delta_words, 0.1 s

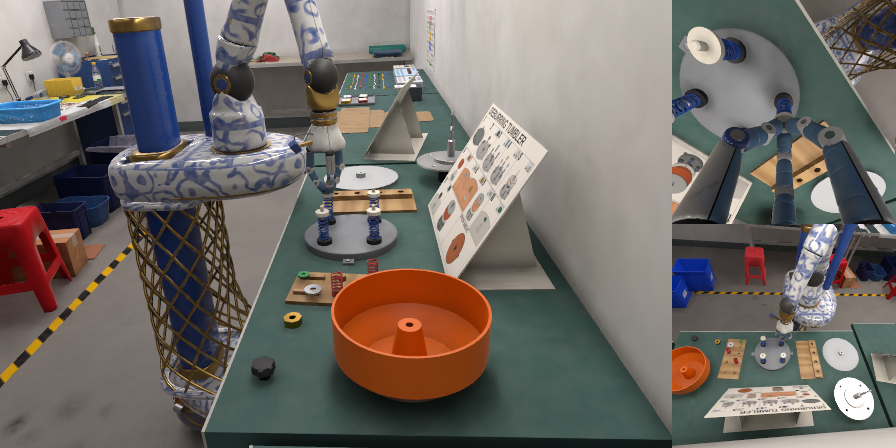R -41 393 1115, 0 100 0, -23 0 97, 3, tips 0 -10 147, 10 4 147, -6 4 146. Base. Camera 506, -2 40 91, 100 6 0

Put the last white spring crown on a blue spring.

R right 1 down 2 near 1 tipaway 0 close 3t500510495i487494493m510494493 B500500500
